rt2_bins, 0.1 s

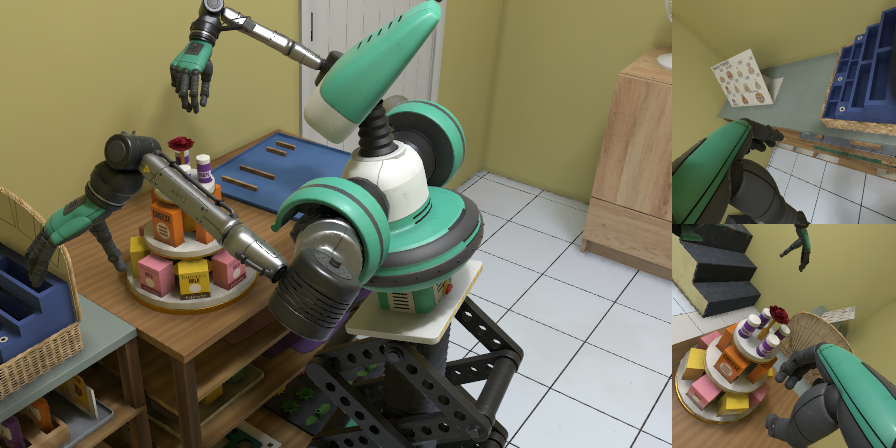R 574 -114 1100, -3 13 -99, -15 98 13, 38, tips 15 20 124, 24 73 125, 7 73 125, -10 40 66, -21 39 59. L 359 490 1089, -1 0 -100, -81 -59 1, 96, tips 15 12 123, 21 -106 124, 4 -106 125, -13 -107 122, -28 -104 102. Base. Camera -412 1175 1753, 38 -77 -52, -89 -45 2

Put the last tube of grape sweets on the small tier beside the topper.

0 128 128 128 128 128 128 155 128 128 128 128 128 128 128 128 128 128 128 128 128 128 128 128 128 128 128 128 128 0 128 128 128 128 128 128 128 128 128 128 128 128 128 128 128 128 128 128
